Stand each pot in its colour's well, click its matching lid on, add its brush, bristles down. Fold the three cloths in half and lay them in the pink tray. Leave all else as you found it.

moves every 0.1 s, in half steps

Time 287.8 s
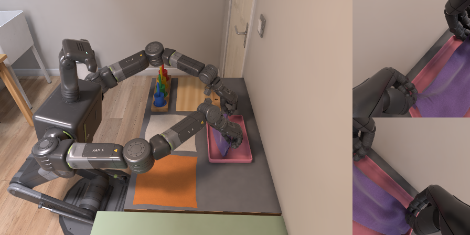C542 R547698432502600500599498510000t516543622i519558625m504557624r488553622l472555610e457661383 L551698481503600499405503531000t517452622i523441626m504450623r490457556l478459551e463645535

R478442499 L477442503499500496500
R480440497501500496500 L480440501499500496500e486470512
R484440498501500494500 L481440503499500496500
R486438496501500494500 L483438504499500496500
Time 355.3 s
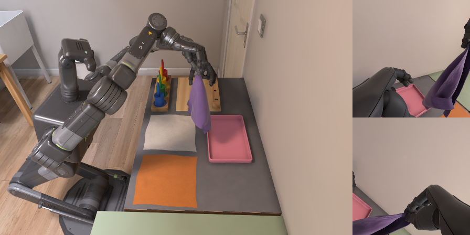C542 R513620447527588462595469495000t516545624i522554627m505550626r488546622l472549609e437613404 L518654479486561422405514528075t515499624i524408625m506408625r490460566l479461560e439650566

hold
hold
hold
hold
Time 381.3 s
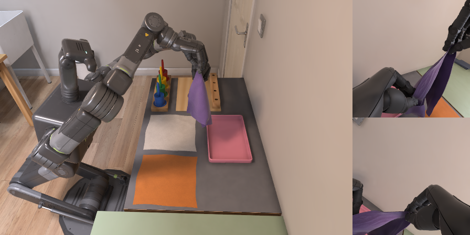C542 R513617447532593484594467498000t516545624i522554627m505550626r488546622l472549609e436611393 L513646469473561425407504537000t515458625i524451625m506451626r490458556l478458551e447649559

R496516497512494500500 L505492525514500490500
R498516498512494500500 L505490525513500492500
R498514498510496499500 L503490525513500492500
R496514499510496499500 L503492521513500492500
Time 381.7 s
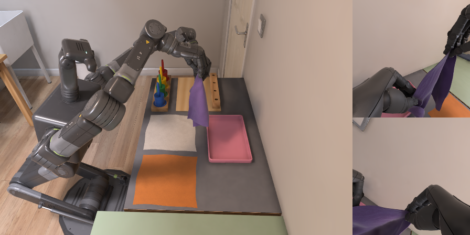C542 R513621447533594493594467499000t516545624i522554627m505550626r488546622l472549609e438614386 L514645474477570432407506537000t515458625i524451625m506451625r490457556l478458551e446647560

R496514499510496499500 L503490519513498492500
R496512497508496501500 L504490517511498491500
R498510498506496501500 L500492512509500493500
hold
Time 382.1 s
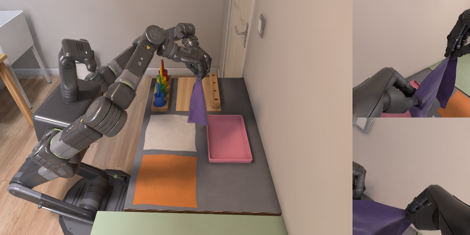C542 R513624448532595499595468500000t516545624i522554627m505550626r488546622l472549609e440616383 L515644478482576438408509537000t515458625i524451625m506451625r490457556l478458551e445645560

hold
R496496497 L498498500
hold
hold
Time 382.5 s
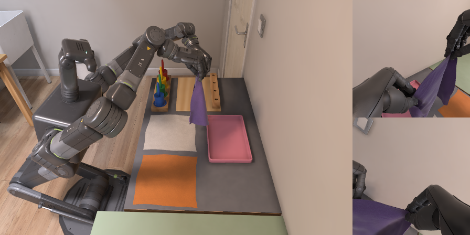C542 R513624448532595500595468500000t516545624i522554627m505550626r488546622l472549609e440616382 L516644479482576438408509537000t515458625i524451625m506451625r490457556l478458551e445645560

hold
hold
hold
hold
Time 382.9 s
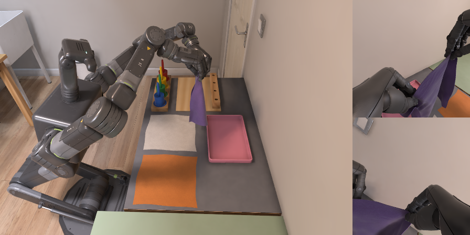C542 R513625448532595499595468500000t516545624i522554627m505550626r488546622l472549609e440616382 L516644479482576438408509537000t515458625i524451625m506451625r490457556l478458551e445645559

hold
hold
hold
hold
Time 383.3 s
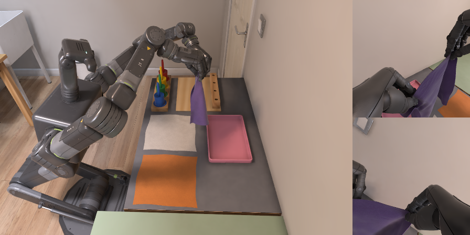C542 R513625448532595499595468500000t516545624i522554627m505550626r488546622l472549609e440616382 L516644479482576438408509537000t515458625i524451625m506451625r490457556l478458551e445645559

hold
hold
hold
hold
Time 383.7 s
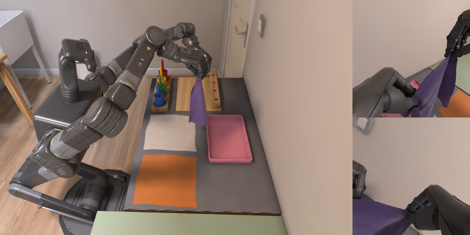C542 R513625448532595499595468500000t516545624i522554627m505550626r488546622l472549609e440616382 L516644479482576438408509537000t515458625i524451625m506451625r490457556l478458551e445645559

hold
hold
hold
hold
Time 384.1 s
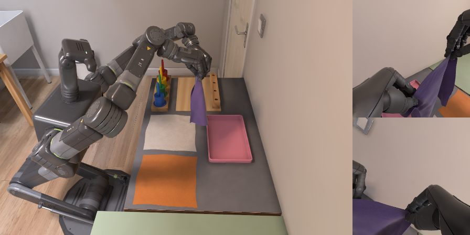C542 R513625448532595499595468500000t516545624i522554627m505550626r488546622l472549609e440616382 L516644479482576438408509537000t515458625i524451625m506451625r490457556l478458551e445645559

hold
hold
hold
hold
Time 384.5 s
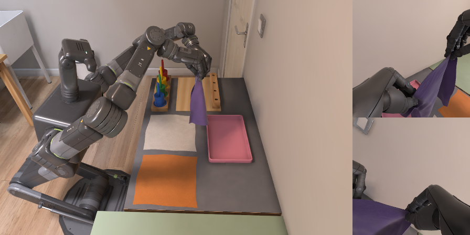C542 R513625448532595499595468500000t516545624i522554627m505550626r488546622l472549609e440616382 L516644479482576438408509537000t515458625i524451625m506451625r490457556l478458551e445645559

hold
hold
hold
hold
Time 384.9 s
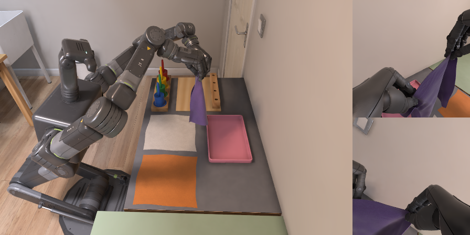C542 R513625448532595499595468500000t516545624i522554627m505550626r488546622l472549609e440616382 L516644479482576438408509537000t515458625i524451625m506451625r490457556l478458551e445645559

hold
Lt503473488i495514494m499513493
Lt502480492i496511496m499509496
Lt502484494i498509496m500507496
